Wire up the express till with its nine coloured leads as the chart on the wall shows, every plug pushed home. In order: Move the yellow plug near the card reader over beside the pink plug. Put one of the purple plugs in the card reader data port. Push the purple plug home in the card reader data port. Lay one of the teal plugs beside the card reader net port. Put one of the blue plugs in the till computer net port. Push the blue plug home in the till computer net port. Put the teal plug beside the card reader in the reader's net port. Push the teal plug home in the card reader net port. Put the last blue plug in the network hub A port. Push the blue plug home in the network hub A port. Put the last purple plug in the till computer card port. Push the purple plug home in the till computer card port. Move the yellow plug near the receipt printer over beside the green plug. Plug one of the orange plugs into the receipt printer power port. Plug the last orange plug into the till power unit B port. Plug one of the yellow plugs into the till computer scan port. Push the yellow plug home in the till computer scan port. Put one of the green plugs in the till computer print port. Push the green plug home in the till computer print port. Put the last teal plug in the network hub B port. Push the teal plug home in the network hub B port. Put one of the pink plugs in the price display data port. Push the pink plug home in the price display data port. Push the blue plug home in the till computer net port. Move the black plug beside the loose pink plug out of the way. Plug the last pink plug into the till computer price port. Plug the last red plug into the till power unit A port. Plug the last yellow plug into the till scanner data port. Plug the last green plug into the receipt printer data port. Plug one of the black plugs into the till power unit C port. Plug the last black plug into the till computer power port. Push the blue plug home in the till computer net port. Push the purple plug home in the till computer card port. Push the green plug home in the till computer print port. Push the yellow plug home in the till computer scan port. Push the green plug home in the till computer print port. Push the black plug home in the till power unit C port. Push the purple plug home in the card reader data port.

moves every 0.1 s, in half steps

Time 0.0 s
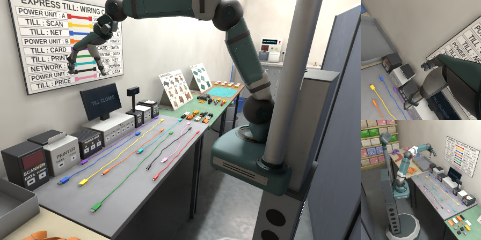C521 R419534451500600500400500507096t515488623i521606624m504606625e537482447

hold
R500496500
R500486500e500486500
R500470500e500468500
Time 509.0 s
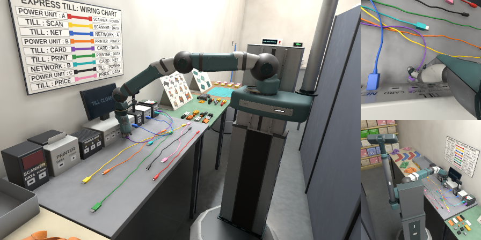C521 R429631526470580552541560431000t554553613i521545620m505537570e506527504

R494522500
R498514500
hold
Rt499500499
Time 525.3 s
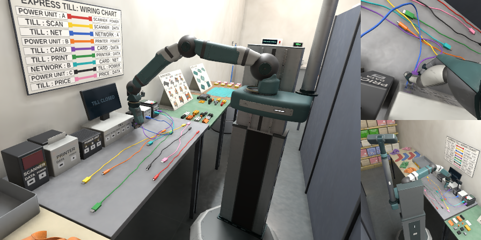C521 R439624543455580541559560446000t552538618i521542616m505537570e510510514

R500494484500498500500
R495496472
R491498465500496500500
R491500463i499498499
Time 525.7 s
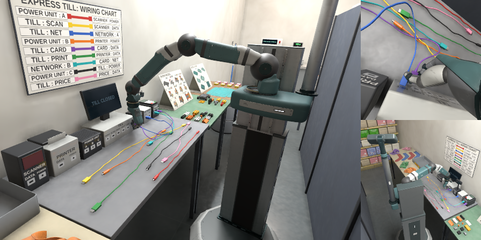C521 R438623538455580540560560447000t552538618i521543617m505537570e509509512

R490504469500496500500i499497498
R490508478
R493516489
R496520499
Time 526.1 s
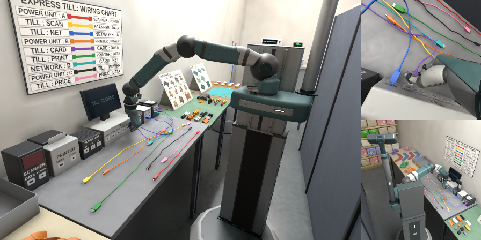C521 R436625533454580539561560448000t551538618i520540615m505537570e508511509

R498514500i500500501
R498504500
hold
hold
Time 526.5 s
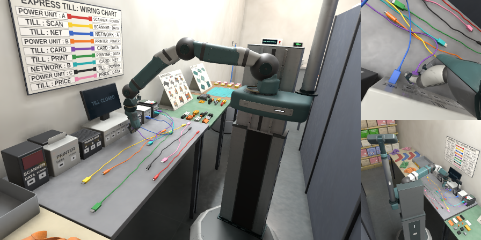C521 R436627533454580539561560448000t551538618i520541616m505537570e508513509

R500498500499496496500
R500498502499492494500
R500498502499492496500
R498498500499494496500
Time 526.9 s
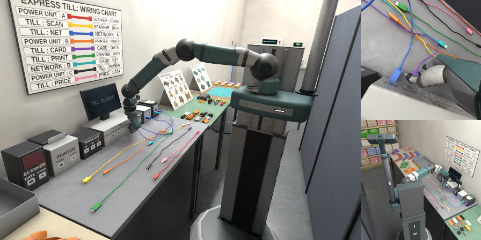C521 R436627533455581537564558450000t551538618i520541616m505537570e508514509

R496498501
R494500501
R495500503
hold
